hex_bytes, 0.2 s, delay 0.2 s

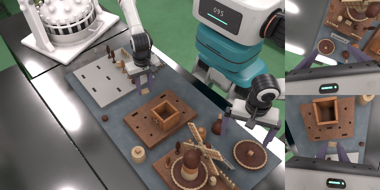R -42 864 750, 1 100 0, -93 1 -37, 37. L 300 816 475, 1 100 0, -93 1 36, 128. Base. Camera 997, -5 77 64, 100 6 0

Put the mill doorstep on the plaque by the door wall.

9297B18DB80B7F26CEBB5800800800800800800000800800800
